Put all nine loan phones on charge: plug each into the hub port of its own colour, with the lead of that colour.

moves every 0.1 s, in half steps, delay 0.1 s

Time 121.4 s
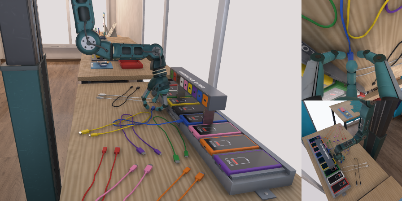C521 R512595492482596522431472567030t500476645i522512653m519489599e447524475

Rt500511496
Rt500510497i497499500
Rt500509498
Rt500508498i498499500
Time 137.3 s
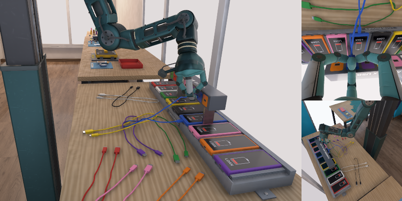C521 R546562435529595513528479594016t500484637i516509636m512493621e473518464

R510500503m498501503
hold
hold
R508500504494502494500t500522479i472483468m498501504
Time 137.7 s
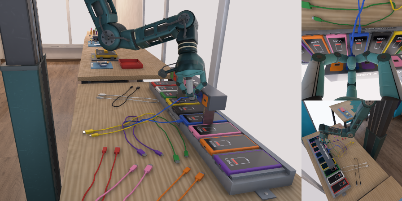C521 R546562435529595512528479594016t500484637i516509636m513493622e473518464

R503498503490502489500
R503498503493502486500t500522478i472482467
R505498502499500485500i472482468m500501500
R507496502t500522479i472483469m505497489
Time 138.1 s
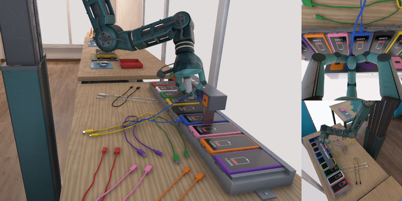C521 R546562435536593508528481594015t500484637i515509636m511494625e468520466

R510496503
R512498504i472483468m504498492
R514500504i472483469m500500502
Ri472483469m498501506
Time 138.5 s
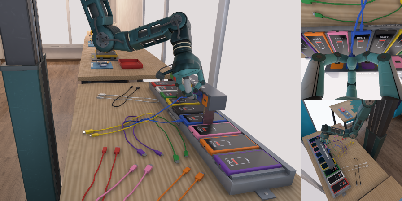C521 R546561435538592508527480594018t500484637i516509636m516491615e468520466

hold
Ri472483469m499500501
Ri472483469m501500498
R514498504
R515498505
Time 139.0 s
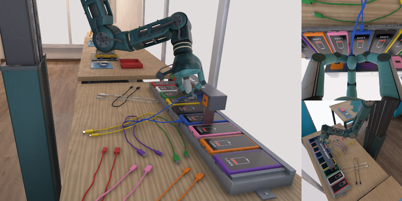C521 R546561435538592508527480594018t500484637i516509636m515492619e468520466

R517498505
hold
R514498504501500497500
hold
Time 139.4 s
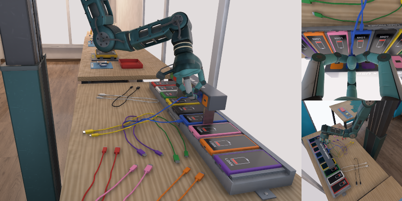C521 R546561435538592509528480594018t500484637i516509636m515491618e468520466

hold
R517498505
R519498506
hold
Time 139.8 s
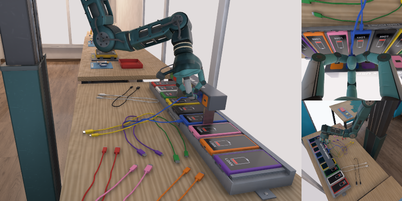C521 R546562435538592509528480594018t500484637i516509636m515491618e468520466

hold
R521498505
R523498505
hold
